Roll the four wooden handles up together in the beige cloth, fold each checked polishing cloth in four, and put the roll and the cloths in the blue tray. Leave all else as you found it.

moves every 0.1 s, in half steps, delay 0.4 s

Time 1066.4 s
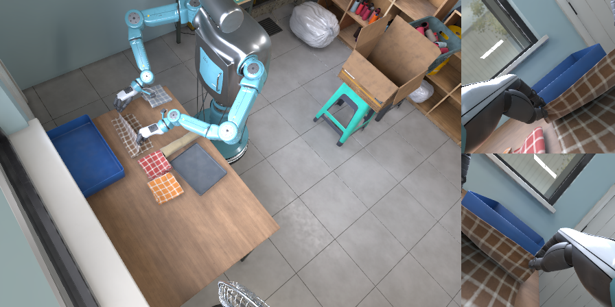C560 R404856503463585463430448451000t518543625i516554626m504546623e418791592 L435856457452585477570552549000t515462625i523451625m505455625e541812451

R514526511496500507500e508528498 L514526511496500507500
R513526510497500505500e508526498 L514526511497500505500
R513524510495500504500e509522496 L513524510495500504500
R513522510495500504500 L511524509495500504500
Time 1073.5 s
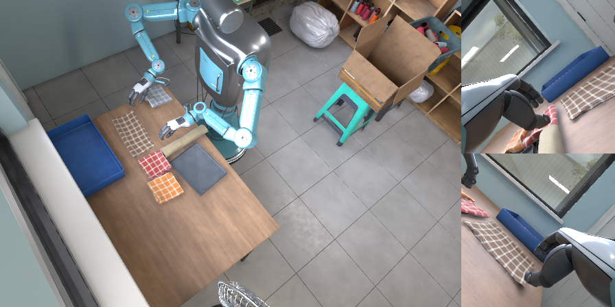C560 R421853514474587459446452431041t515519624i521575625m504575625e415788607 L465851465450580465560560553028t515475625i521432625m504432625e561816449

R495498478513468498500e499464486 L549496469498486499500
R494498475513468498500 L552496468498488499500
R498498473513468501500 L555496468498488499500e541478494
R499500471513468501500 L555496468497486501500e541476494
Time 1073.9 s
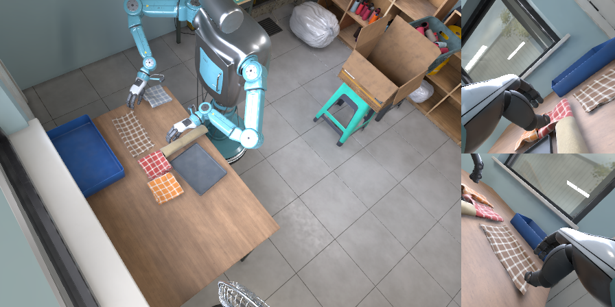C560 R421852510486592463461460417041t515519624i521575625m504575625e415780606 L475848459454578459554562557028t515475625i521432625m504432625e568814448

R498498468513470501500 L556496466497486501500e542476497
R498498468513470501500 L555498468498488499500
R500500469513472501500 L555500468498488499500
R500498469512472500500 L552498468498488499500
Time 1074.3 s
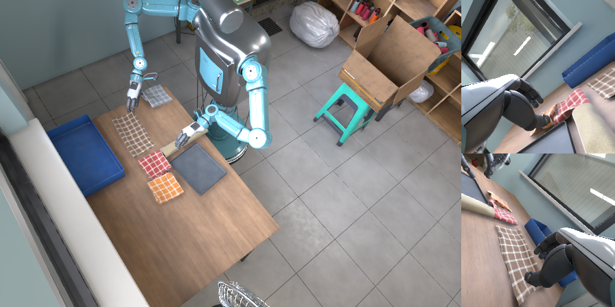C560 R420852505494595470482469407041t515519624i521575625m504575625e415772600 L486847451458578454549563561028t515475625i521432625m504432625e577809446

R501498471512474500500 L551498470498490499500
R501498471511476502500 L549500473498490499500
R503500472511478502500 L546500474498492499500
R501500475509480501500 L542500474498492499500
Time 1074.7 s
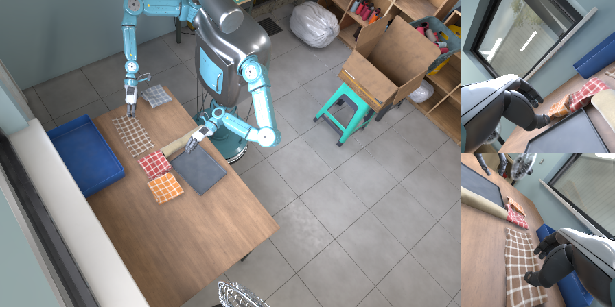C560 R420852497500598479506479402041t515519624i521575625m504575625e418766588 L500847443463577449543563564028t515475625i521432625m504432625e586804446

R501500475507480500500 L540500477498492499500
R501500475507482500500 L538500479498492499500
R503500476508484502500 L536500480498492499500
R502500478506484501500 L532500482500494500500
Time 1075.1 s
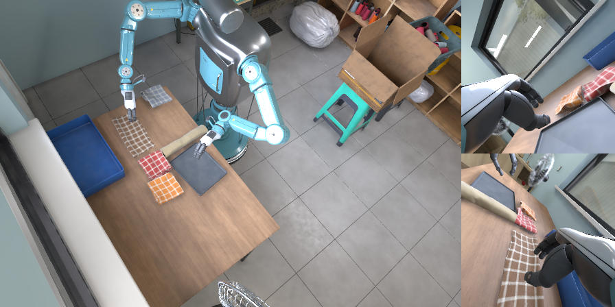C560 R421852492502599486520486403041t515519624i521575625m504575625e422764578 L508847438466577446540564566028t515475625i521432625m504432625e594798447

R501500487504490500500 L521500489
hold
hold
hold
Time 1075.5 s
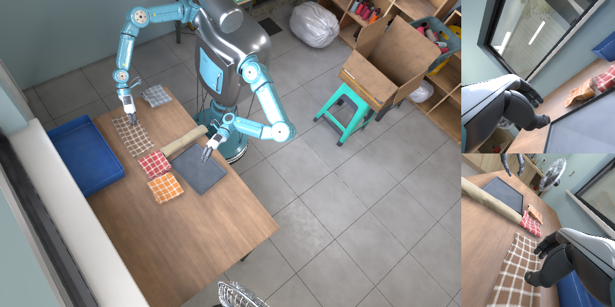C560 R421852488503600491533491406041t515519624i521575625m504575625e426766570 L516847434469577444536564567028t515475625i521432625m504432625e599794449

hold
R498500503 B500500501
R497500510500502500500 B501500504
R493500515500504500500 B501500507
R490500517500504500500 B501500510
R488500523500504500500 B502500512
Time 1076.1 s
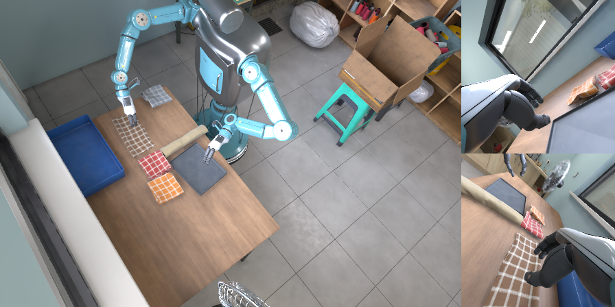C560 R421852487503600492534492406041t515519624i521575625m504575625e427767569 L517847433470577444536564568028t515475625i521432625m504432625e600793449

R486500526500506500500 B502500514
R482500531500508500500 B502500516
R484500535500508500500 B502500518
R481500538500508500500 B503500520
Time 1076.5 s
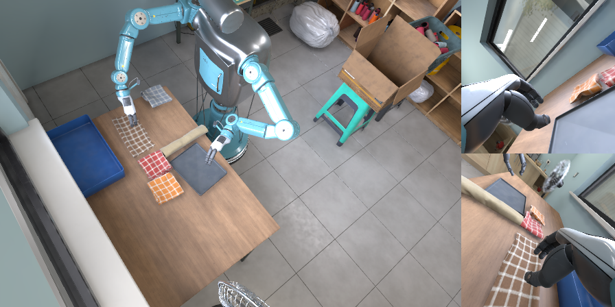C560 R421852487503600492534492406041t515519624i521575625m504575625e424765569 L521847432471577443534564569028t515475625i521432625m504432625e603793450

R480500539500508500500 B503500521
R478500541500508500500 B503500522
R479500544500508500500 B503500522
R478500544500508500500 B504500522
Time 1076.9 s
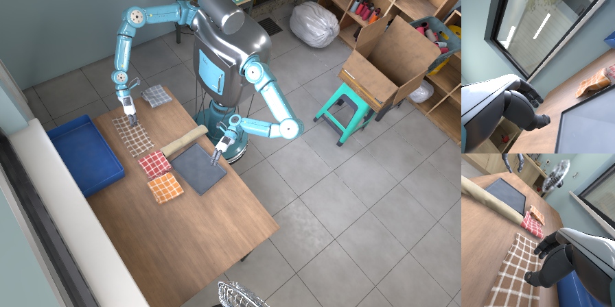C560 R421852487503600492534491406041t515519624i521575625m504575625e421763568 L528847431474577441530564570028t515475625i521432625m504432625e609793453

R479500542500510500500 B504500522
R479500540500510500500 B503500522
R480500541500508500500 B502500521
R481500539501506499500 B503500520
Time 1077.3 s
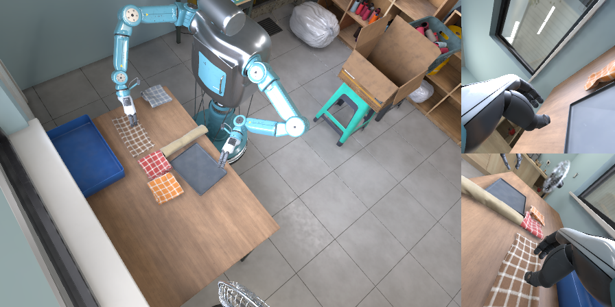C560 R421852487503600492534491406041t515519624i521575625m504575625e416761567 L537847429478577440526564572028t515475625i521432625m504432625e616793457

R481500535501506499500 B503500519
R484502529501508501500 B502500517
R487500527501506501500 B502500514
R489498525500504500500 B502500512
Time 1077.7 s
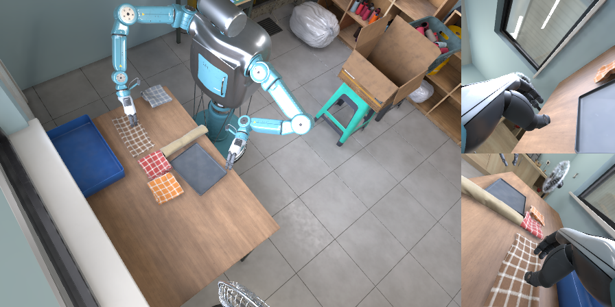C560 R422852487503600491534491407041t515519624i521575625m504575625e412759566 L545847428482577438521564574028t515475625i521432625m504432625e622793461

R490500518500504500500 B501500510
R493500513 B501500507
R497500508500502500500 B501500504
hold
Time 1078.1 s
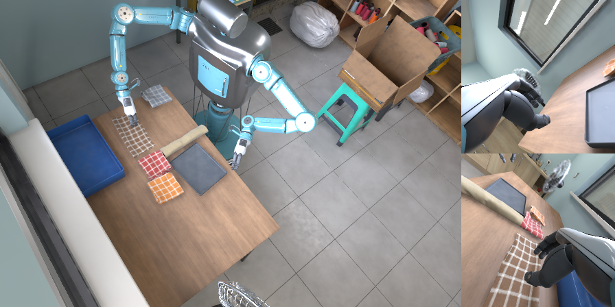C560 R421852487503600492534491407041t515519624i521575625m504575625e410759566 L551847428486577438517564575028t515475625i521432625m504432625e627793464

hold
hold
hold
R499510493501494501500
